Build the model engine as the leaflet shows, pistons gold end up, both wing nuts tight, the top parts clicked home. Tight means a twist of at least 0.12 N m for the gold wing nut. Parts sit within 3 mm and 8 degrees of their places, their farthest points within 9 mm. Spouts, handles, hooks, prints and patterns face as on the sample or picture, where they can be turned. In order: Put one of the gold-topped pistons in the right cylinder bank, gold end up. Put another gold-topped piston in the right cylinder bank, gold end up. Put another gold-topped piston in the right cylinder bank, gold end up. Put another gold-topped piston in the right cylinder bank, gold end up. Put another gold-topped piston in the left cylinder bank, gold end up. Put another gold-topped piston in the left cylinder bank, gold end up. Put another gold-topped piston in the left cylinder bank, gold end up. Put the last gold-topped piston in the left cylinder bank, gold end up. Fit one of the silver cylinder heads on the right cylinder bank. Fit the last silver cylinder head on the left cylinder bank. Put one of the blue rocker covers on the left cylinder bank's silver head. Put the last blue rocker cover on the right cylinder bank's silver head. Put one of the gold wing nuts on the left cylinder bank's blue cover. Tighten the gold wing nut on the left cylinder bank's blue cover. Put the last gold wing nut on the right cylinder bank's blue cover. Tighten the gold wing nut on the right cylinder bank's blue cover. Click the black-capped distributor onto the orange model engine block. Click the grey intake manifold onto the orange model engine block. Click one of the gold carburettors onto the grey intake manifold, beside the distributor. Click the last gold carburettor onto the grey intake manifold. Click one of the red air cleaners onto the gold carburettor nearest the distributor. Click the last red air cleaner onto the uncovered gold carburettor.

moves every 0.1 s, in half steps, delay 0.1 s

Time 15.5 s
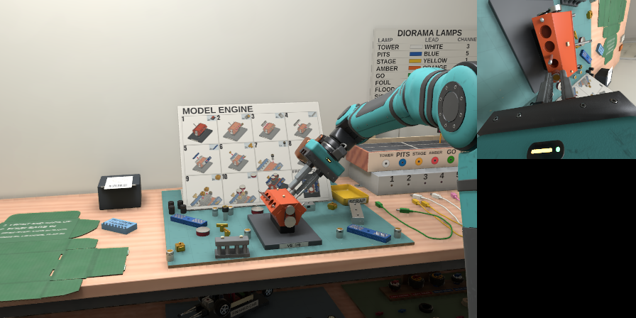C515 R536592528431571486430430486015

hold
hold
R499498498
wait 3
R501496497500500500511
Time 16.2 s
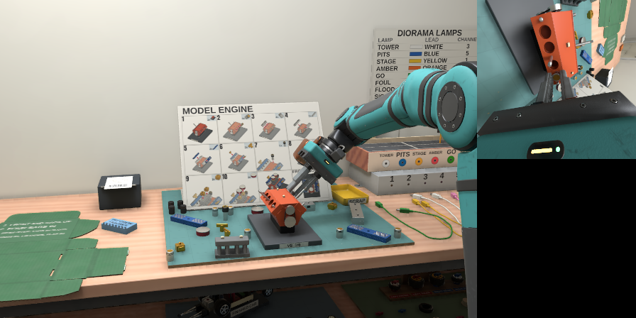C515 R535593528431571486430430486015

hold
hold
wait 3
R508490499
R519482500
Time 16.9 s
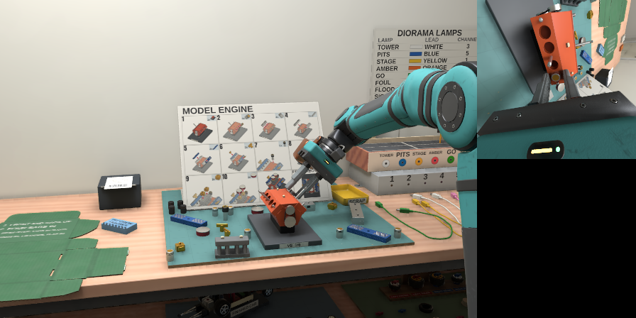C515 R535593528431571486430430486026

R540468501
R561460498499502498500
R587464489496508489500
R606474476491516475500
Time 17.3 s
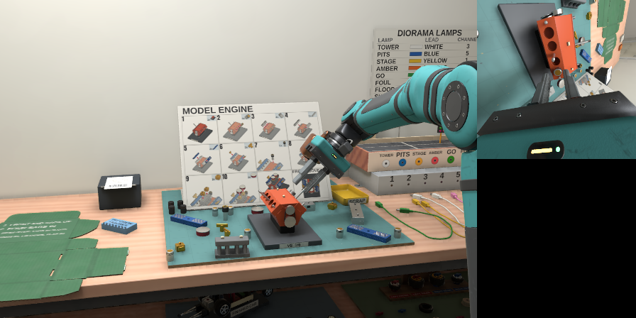C515 R541588529432572486429430487026

R620492462488526460500
R628508453483536446503
R632522448485544438500
R635532443486548435500
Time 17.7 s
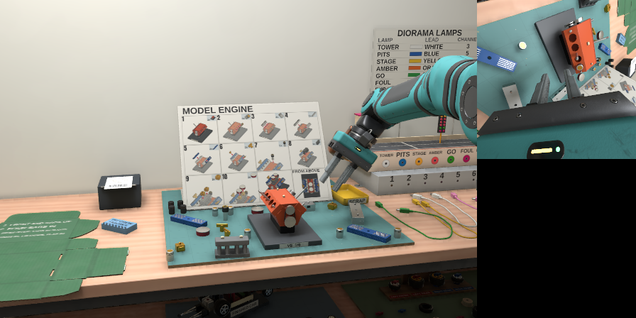C515 R560587523446584490416446502029

R634536441492552433500
R632540441494552434503
R624542444500550439500
R616544449502546446500
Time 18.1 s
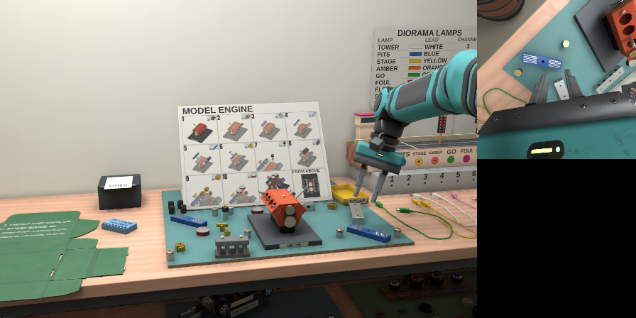C515 R581594514476597496407479530032

R595548456503534459500
R573550466503524472500
R543546479
R523536488501506491500
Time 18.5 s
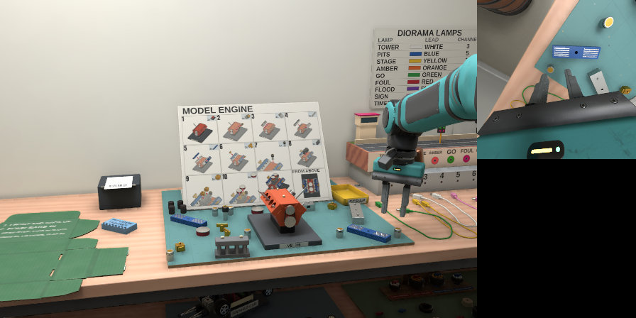C515 R596601508497600500412498547032

R508522493
hold
hold
hold
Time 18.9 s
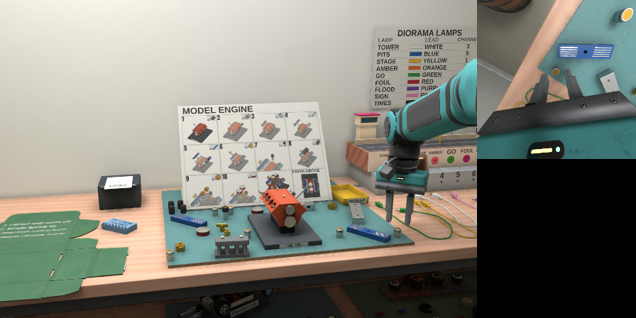C515 R597605507500600500413500549032

hold
hold
hold
hold
R500498500
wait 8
R499502498
R501508496
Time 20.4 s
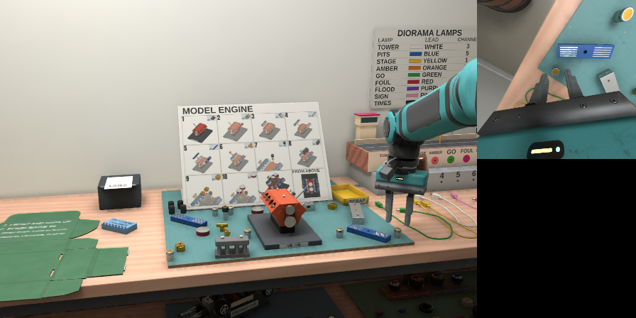C515 R597605508500600500413500549032

R501518496
R501526496
R501524497
R501520497
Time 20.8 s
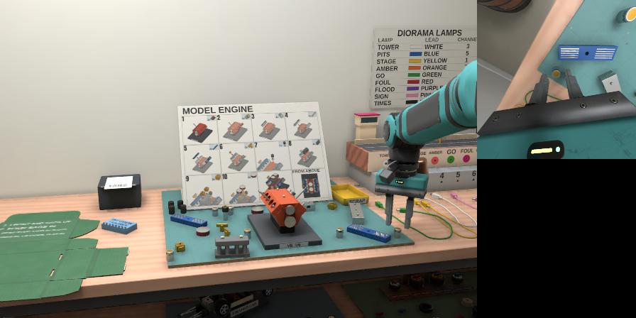C515 R597608507500600500413500549032

hold
hold
hold
R499498498500500500476
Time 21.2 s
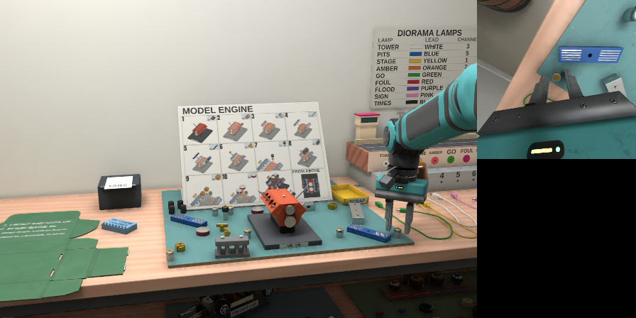C515 R597611507500600500413500549032

hold
hold
hold
hold
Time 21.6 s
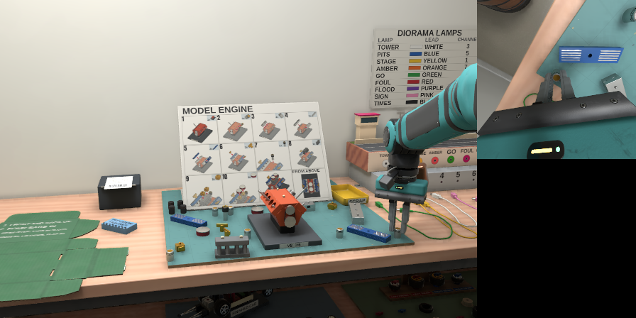C515 R597611507500600500413500549015

hold
R500488500
R498476501
R491454503501498502500
R482432508500494506500
R464412519498484518500
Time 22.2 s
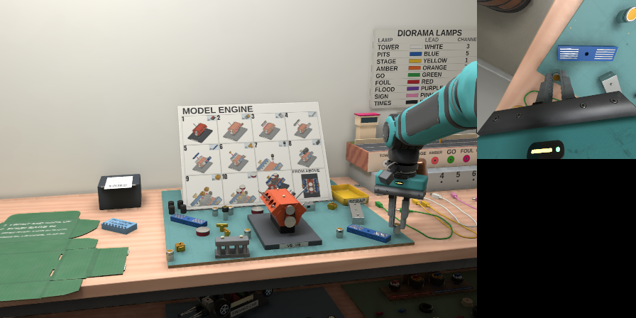C515 R597607507499600500412499548015

R450398526497472533500
R433392534497460546500
R427390538500454555500
R418394543504452560500
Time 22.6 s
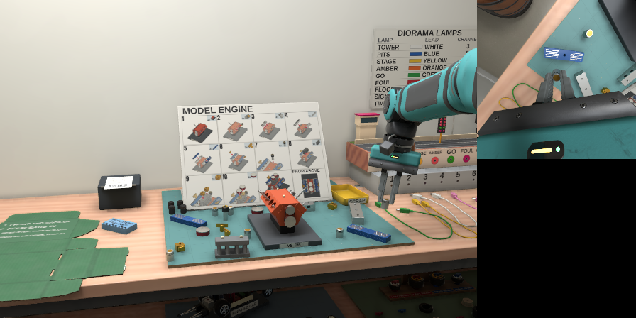C515 R588591512483598497407485534015

R412400545507452561500
R411414548508456561500
R409430549512460557500
R410454544512464553500
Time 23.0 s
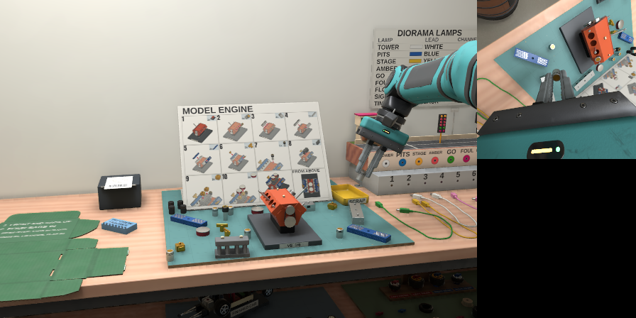C515 R575576519454589491411455510015

R405476537513468550500
R397508525513474542500
R391536515512480536500
R393560503509488525500
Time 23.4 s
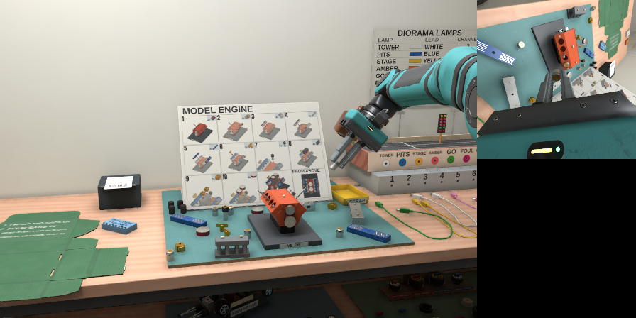C515 R559573525435575487425434491015

R403572494
R420570490
R436562486
R454544490500500500500
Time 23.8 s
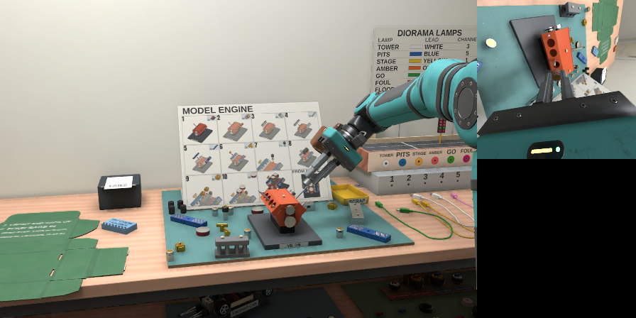C515 R544584525430570486431428487015

R470530492
hold
R492506496
hold
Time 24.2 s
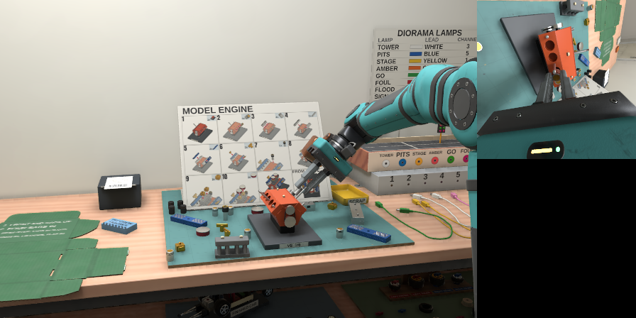C515 R539589523430570486431428487015

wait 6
R501498497
R499500496
R497502497501500497500
R494504496
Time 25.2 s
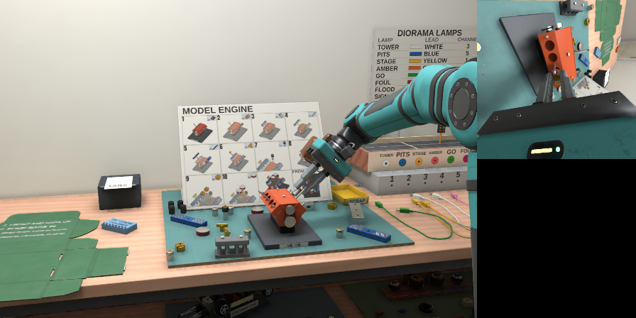C515 R539590523430570486431429487015

R492504496
R492506496
R493506498
R492506496
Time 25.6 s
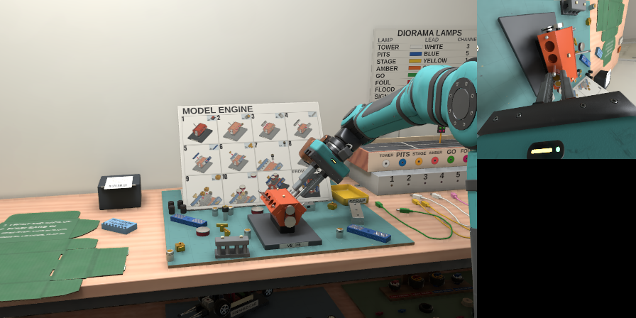C515 R538591523431571486430429486015

R492506496
R492506496
hold
hold
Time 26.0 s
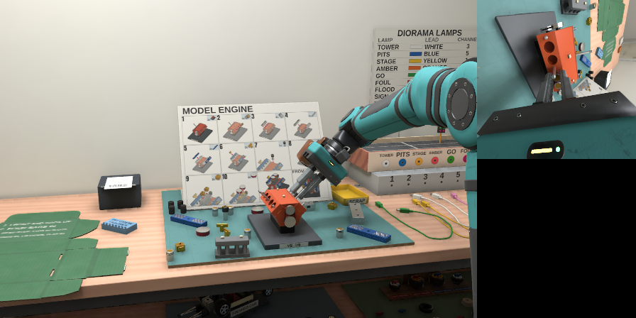C515 R536592523431571487431429486015

hold
hold
R501498497500500500511
hold
hold
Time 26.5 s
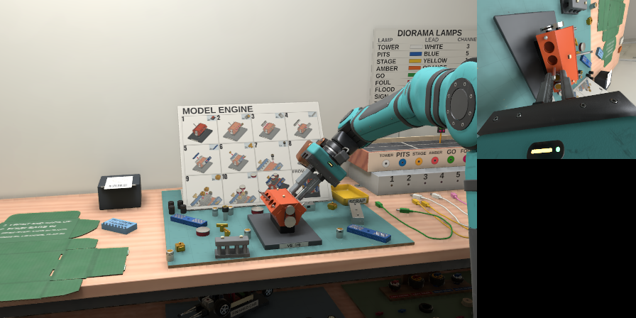C515 R536593523431571487431429486015

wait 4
R506490500
R515482501
R531466504
R544454504
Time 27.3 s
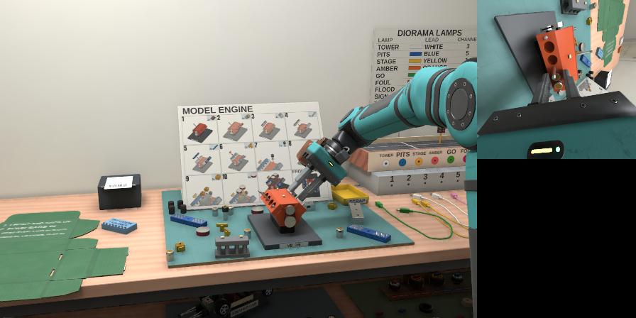C515 R537592523431571486430429486026

R555450500
R557458493499500498500
R557478480502500489500
R555502468504500475503
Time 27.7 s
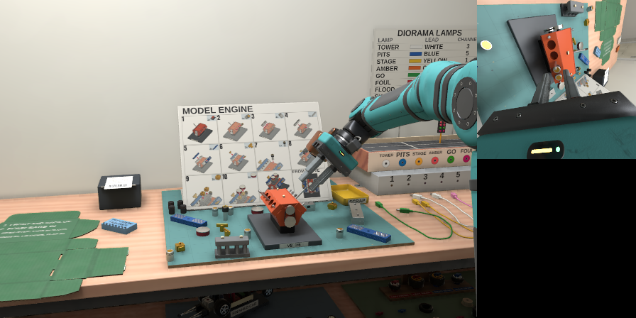C515 R544585523431571487430429486026

R549522458508500457500
R547538452510500444500
R545546448512500432500
R546552450514500425503
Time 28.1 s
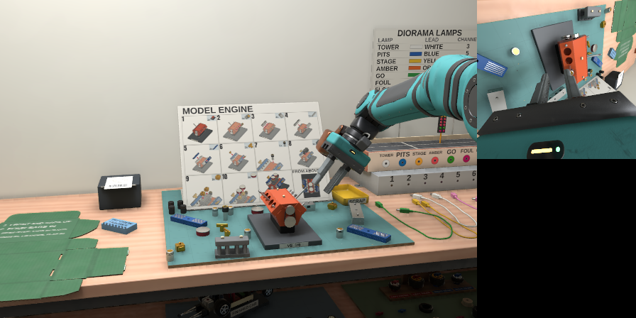C515 R552588518445583489419444485029

R545554453515500427500
R539552459514500432500
R531552468512500443500
R524550477508500457500
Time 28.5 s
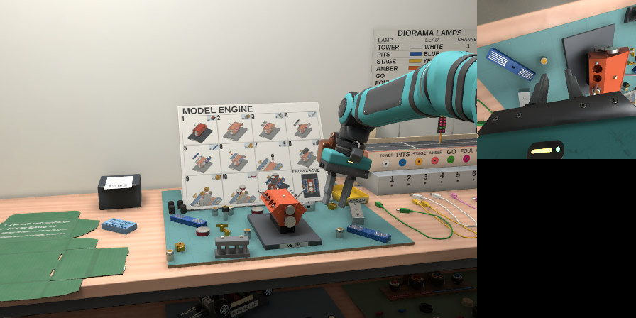C515 R559597511480598496404480482032

R516542484505498473500
R509532490
R502518495
hold
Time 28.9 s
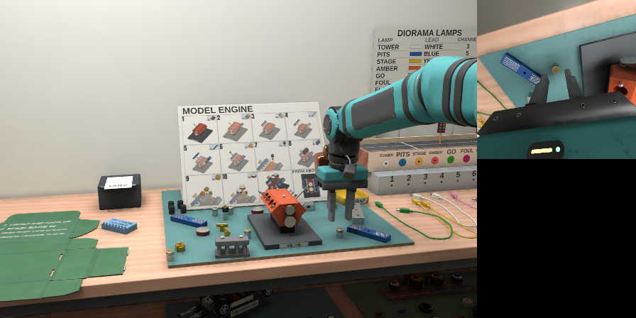C515 R562604508500600500402500481032

hold
hold
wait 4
R501504497
R501510497
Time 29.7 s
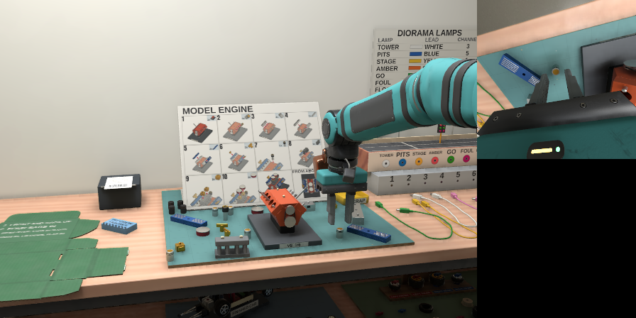C515 R562605508500600500402500481032

R503520497
R504526499
R504524499
R501520497
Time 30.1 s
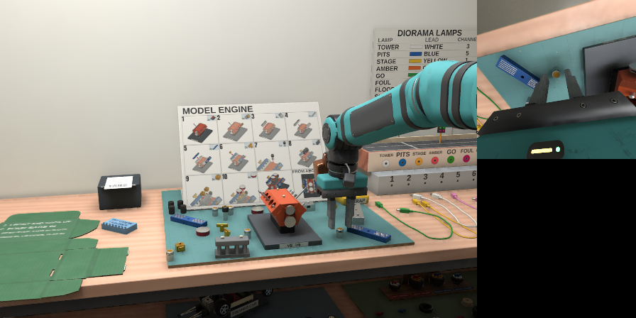C515 R562609508500600500402500481032

hold
hold
hold
R502498499501502502476
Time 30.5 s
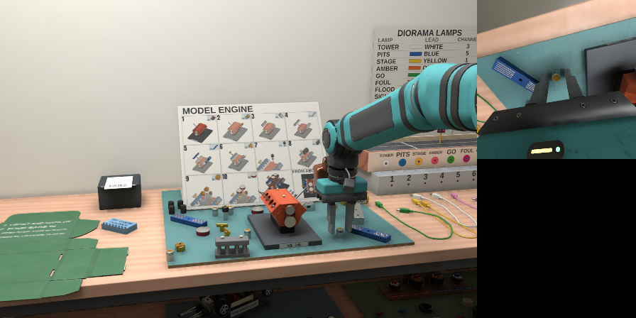C515 R562611508500600500402500481032

hold
hold
R499496498500500500500
hold
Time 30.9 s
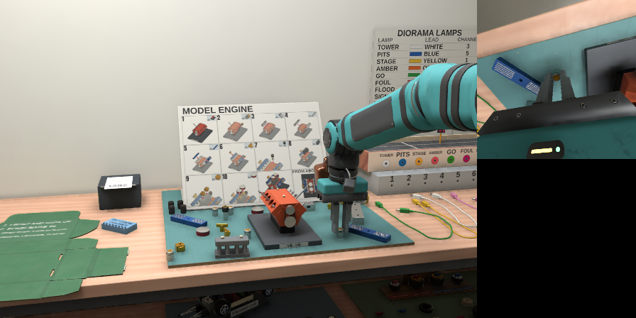C515 R562611508499600500402500482015

hold
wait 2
R502488499
R502476499
R498454501499500509500
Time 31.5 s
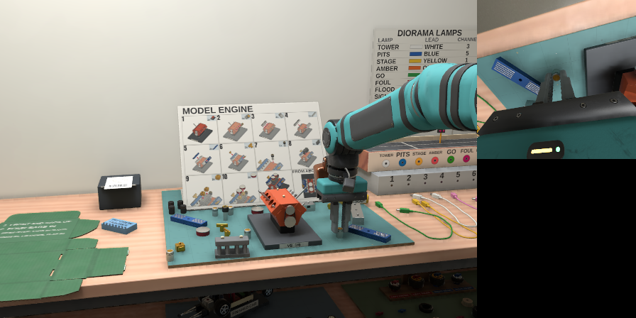C515 R562611508500600500402500481015

R493436505498500518500
R486416509494500538500
R480404515490500556500
R475396519486500570500
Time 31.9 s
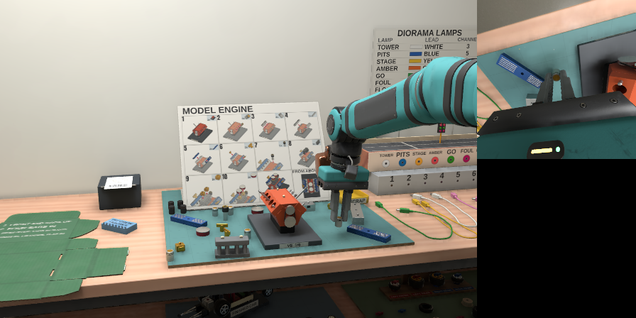C515 R561602508492600499402492481015

R472396524486500577500
R473404526487500572500
R474418528489500565500
R472444529491500552500
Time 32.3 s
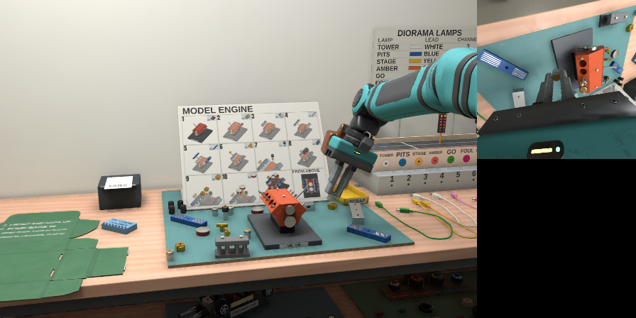C515 R557587512455589491412455484015

R467470528492500543500
R456502520494500532500
R444528509496500525500
R439544500497500516500
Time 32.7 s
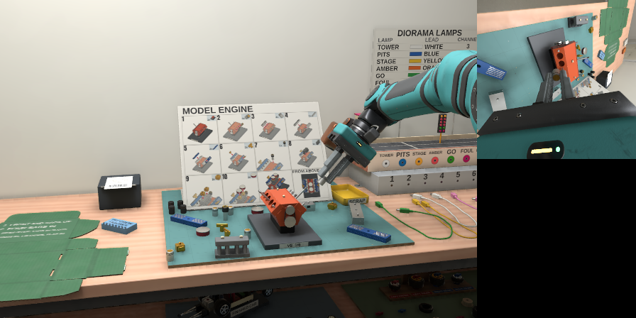C515 R552580517434574487427433486015

R443546494
R457540492
R470528493
R485514495
